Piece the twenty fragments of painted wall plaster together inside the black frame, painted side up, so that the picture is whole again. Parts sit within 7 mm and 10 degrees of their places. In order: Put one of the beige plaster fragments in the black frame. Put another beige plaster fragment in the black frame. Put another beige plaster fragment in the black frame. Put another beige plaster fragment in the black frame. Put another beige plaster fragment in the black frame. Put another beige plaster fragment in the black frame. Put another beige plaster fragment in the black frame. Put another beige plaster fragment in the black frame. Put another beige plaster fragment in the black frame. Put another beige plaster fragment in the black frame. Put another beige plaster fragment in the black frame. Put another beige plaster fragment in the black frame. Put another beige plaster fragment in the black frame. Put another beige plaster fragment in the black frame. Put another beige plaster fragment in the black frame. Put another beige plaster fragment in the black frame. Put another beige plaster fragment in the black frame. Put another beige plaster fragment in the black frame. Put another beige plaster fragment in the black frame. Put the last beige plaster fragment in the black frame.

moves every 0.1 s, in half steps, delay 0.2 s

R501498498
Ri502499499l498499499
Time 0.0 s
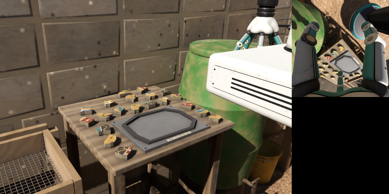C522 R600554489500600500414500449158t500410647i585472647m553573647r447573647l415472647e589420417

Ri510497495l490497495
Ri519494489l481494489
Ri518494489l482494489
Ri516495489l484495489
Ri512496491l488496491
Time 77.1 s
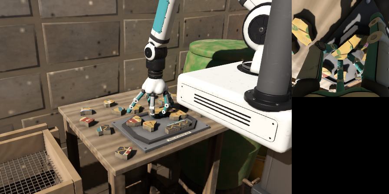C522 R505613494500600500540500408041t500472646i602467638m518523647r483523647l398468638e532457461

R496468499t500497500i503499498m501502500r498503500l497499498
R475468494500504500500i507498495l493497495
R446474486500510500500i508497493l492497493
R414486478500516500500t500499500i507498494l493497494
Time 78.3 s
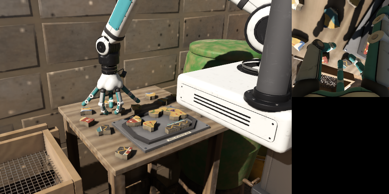C522 R454606483501600500509500400048t500468647i611464631m519526647r481526647l391465632e511466448

R432522482500512500500
R465516491499506502500
hold
hold
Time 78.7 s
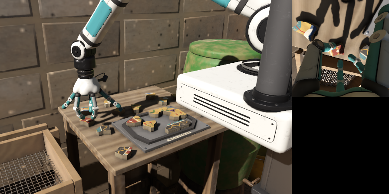C522 R438610479501600500499500400048t500468647i613463629m519526647r481526647l391465632e503475446

hold
hold
hold
R502516501500502500500
R504532499
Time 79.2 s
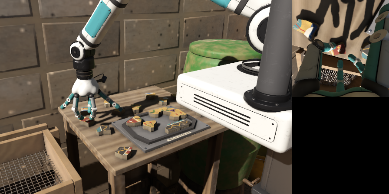C522 R438609480500600500499500400048t500468647i613463629m519526647r481526647l391465632e504475446

R504532499
R502520501
R502508501
hold
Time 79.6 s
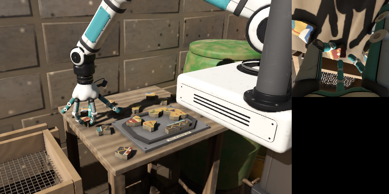C522 R439615480501600500498500400048t500468647i613463629m519526647r481526647l391465632e502479447

hold
hold
Rt500503500m498497500r503496499
Rt500507500m496495500r505493499
Rt500510500m494492500r506491500
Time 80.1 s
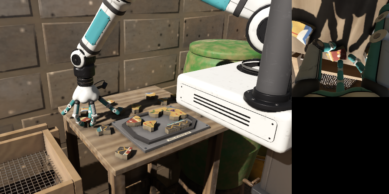C522 R438616480500600500498500400047t500468647i613463629m519525647r481526647l391465632e502480447

Rt500511500m493491500r507491500
Rt500511500m493490500r507491500
Rt500502498i499501501m498498498r502498498l497499497
Rt500502497i496501503l500500499
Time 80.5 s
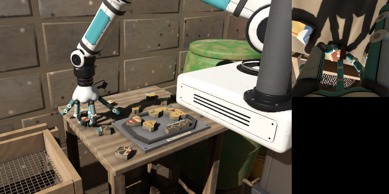C522 R438616480500600500498500400032t500476649i613463629m515520649r486519649l391465632e502480447

Ri495502504l501500501
R503486499i494502505l501500501
R503460499i495502504
R512446496499510502500
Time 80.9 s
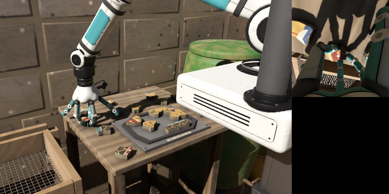C522 R439615480500600500498500400033t500475647i608465633m515520647r485520647l393465634e502479447

R530448487500530500500i495501504r502497498l501500500
R552464477500554500500
R567482469500574500500
R579494465500586500500m499499499l504501503
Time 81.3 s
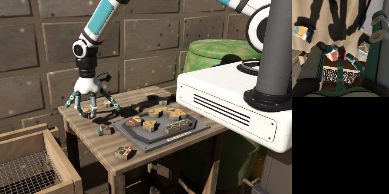C522 R444606477500600500477500403033t500475647i603466637m515520647r485520647l394466635e507469444

R581498463498588499500
R581498463498590499500
R579498463500590500500
R580498461500588500500
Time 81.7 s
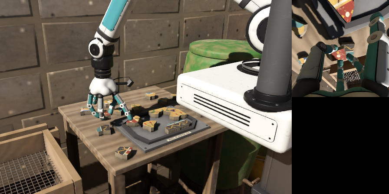C522 R461605469500600500422500437034t500475647i602466638m515520646r485520646l397466637e514459441

R582498462498588499500
R581498463498590499500
R579498465501590498500
R572500467501580498500
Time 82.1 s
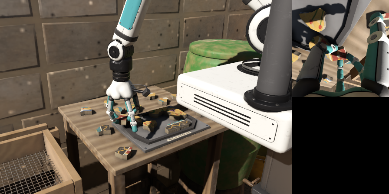C522 R478605461500600500400500500034t500475647i602466638m515520646r485520646l398467638e520452438

R557504472500564500500
R539504483500542500500
hold
hold
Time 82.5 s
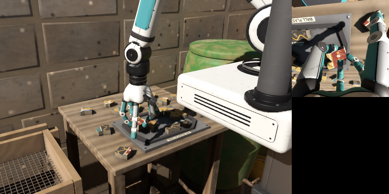C522 R490606455500600500411500546034t500475647i602466638m515520646r485520646l398467638e523449437

R503498499498500499500
hold
hold
hold
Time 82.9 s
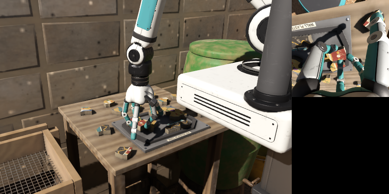C522 R491606454500600500412501548034t500475647i602466638m515520646r485520646l398467638e523449437

R499504502500494500500
R499508502502490501500
R499510502
R502510501
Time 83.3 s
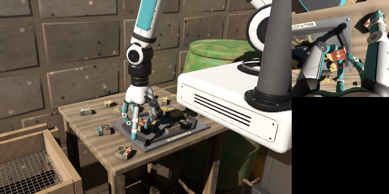C522 R490607455500600500410500544034t500475647i602466638m515520646r485520646l398467638e522450437

R506510502
R508508501
R506512500
R504516499
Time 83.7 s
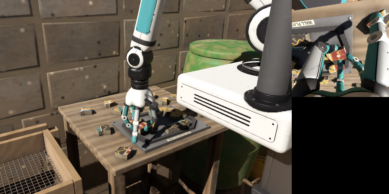C522 R491610455500600500410500544034t500475647i602466638m515520646r485520646l398467638e521451438

hold
R503502499
Rt500504498m499500500r502497499
hold
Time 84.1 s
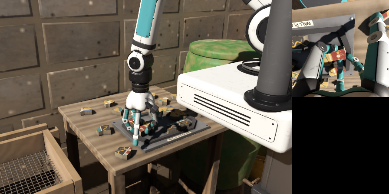C522 R491612455500600500410500544033t500475647i602466638m515520646r485520646l398467638e519453439

Rt500503499r501498499
R502500501t500501500m500499500r501499500
Rt500499501m500499500r500500499
Rt500499500m501500500
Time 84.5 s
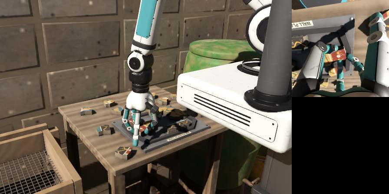C522 R491613455500600500410500544034t500476647i602466638m515520647r485520647l398467638e519453439

Rt500499500m501501500r500501500
R503496499t500498500r499501500
R503492499t500497500m502503500r498503500
R504480499t500493500i504499497m504506500r496505500l497499497
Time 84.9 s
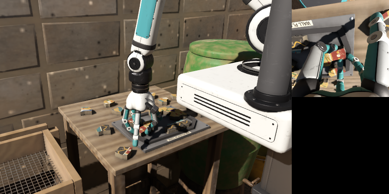C522 R491613455500600500410500544036t500474647i602466638m516521647r484521647l398467638e519453439

R503470497500502500500t500491500i507498494m506508500r495508500l493498495
R494468481499518502500t500491499i508498493m505508500r495508500l492498493
R484474459499538502500i507498494l493498494
R474486439500558500500i505499496l497499497
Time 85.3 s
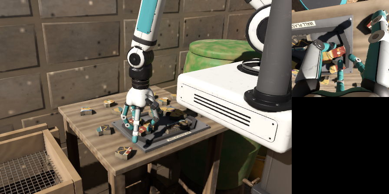C522 R490608454500600500413500549054t500465647i607465634m521528647r480528647l391465633e522449437

R469496427498570499500t500499500
R468498424498576499500
R469498422500576500500i501500499
R472506430499568502500l496499496
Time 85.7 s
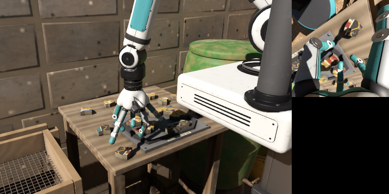C522 R483606439501600500446500584060t500462646i612464630m522531647r478531647l391465633e519449427

R477520442499556502500
R487520464497538501500
R496508486
R503500499500504500500
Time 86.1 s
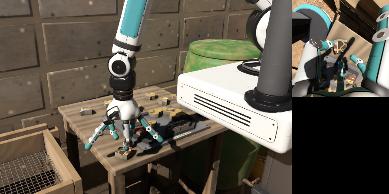C522 R478609427500600500485500599060t500462646i613464629m522531647r478531647l391465632e514451420

hold
hold
R502502501
R502516501
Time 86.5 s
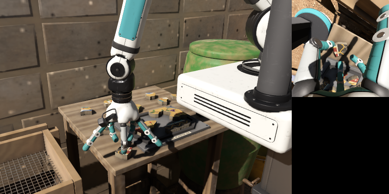C522 R478609426500600500486500599060t500462646i613464629m522531647r478531647l391465633e514452420

R502532501
R502532501
R502520501
R502508501
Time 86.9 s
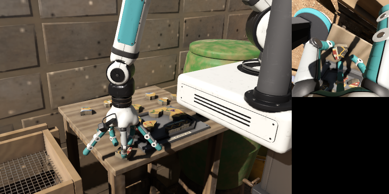C522 R478615426501600500486500599060t500462646i613464629m522531647r478531647l391465633e510456421

hold
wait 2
Rt500503500m498497500r502497500
Rt500506500m496494500r504494500
Rt500509500m494492500r506492500
